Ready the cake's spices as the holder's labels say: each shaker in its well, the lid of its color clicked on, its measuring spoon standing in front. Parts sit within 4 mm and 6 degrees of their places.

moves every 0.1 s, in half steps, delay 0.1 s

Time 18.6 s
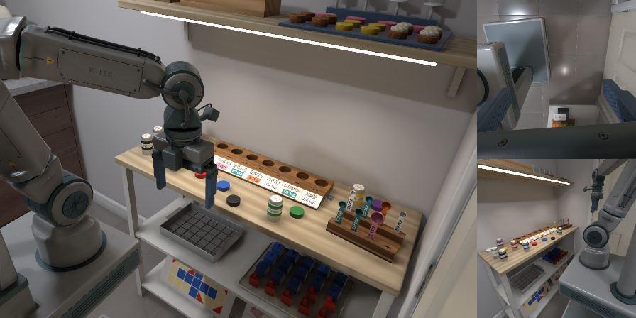C531 R478609393499600500589501454110e392538377

hold
B500500497
B500500490
B499500478
B499500466
B499500455
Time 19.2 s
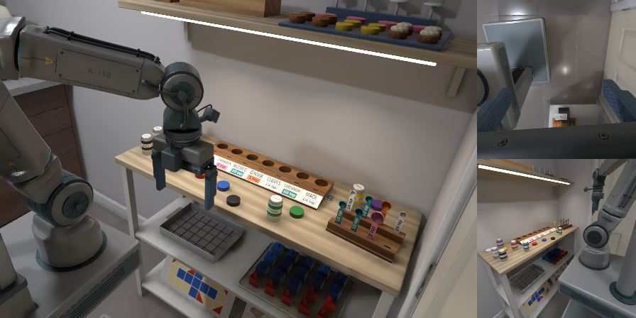C531 R478609391499600500588501452110e392538377

B499500446
R501500498 B498500437
R499500497 B497500430
B497500424
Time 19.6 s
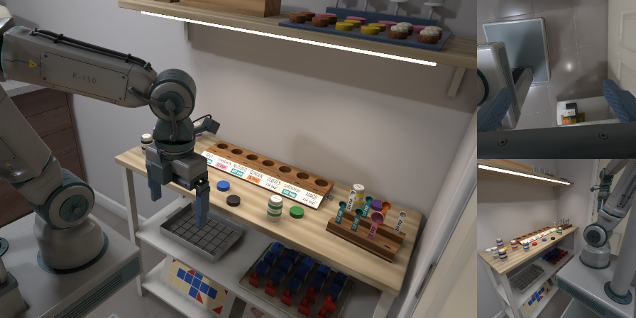C531 R476609379499600500580501440110e389538377

B498500419
B498500415
B497500413
B497500413
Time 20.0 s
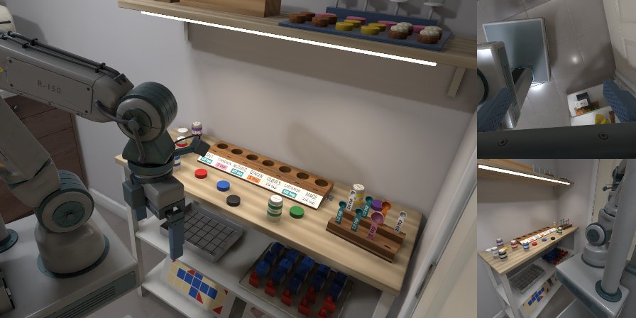C531 R469609361499600500565501424110e384538379

B497500414
B498500416
B498500420
B498500426
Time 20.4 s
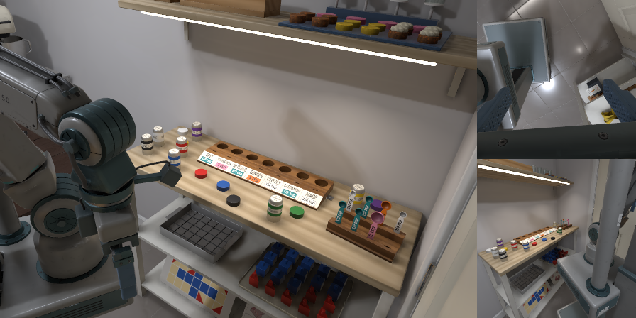C531 R458609344500600501545501411110e380538381

B498500433
B498500442
B498500451
B498500461
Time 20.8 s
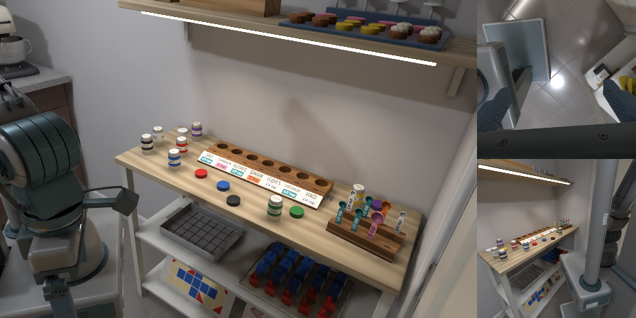C531 R446609332500600501527501404110e377538384

B499500472
B500500483
R502500502 B502500496
B508500511
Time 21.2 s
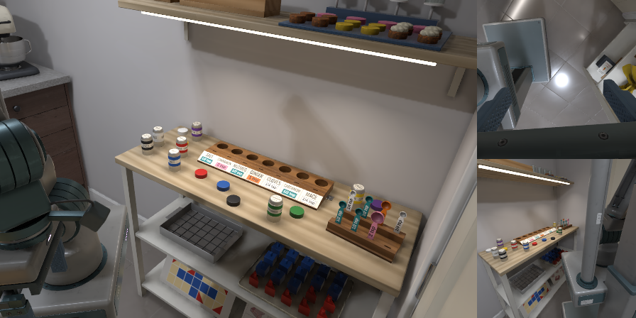C531 R440609327500600501518501402110e375538385

B520501529
R504500501 B534502547
B546503561
B554503569
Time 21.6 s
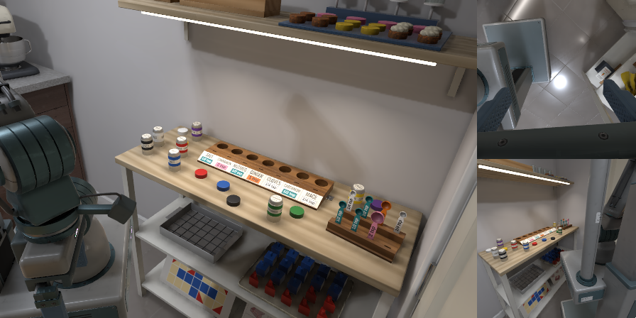C531 R451609332500600501525501403110e383538385

B557504574
B557504574
R500500502 B553504570
B546503559
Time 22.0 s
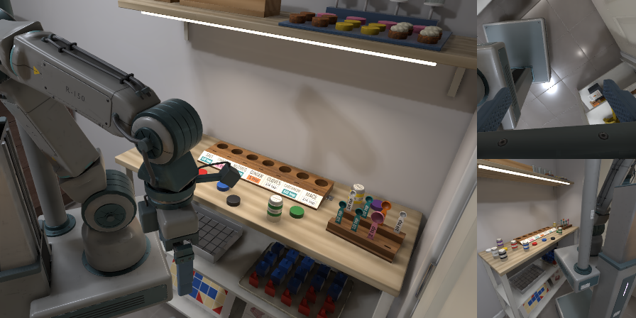C531 R484609351499600501544501410110e406538390

B535502545
B522501528
B509501510
R497500495
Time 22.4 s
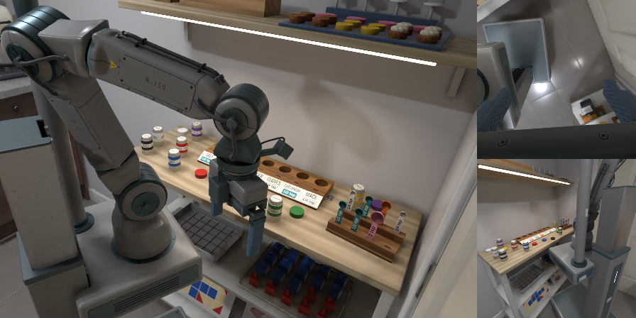C531 R505609369499600500556501417110e422538395

hold
hold
hold
hold
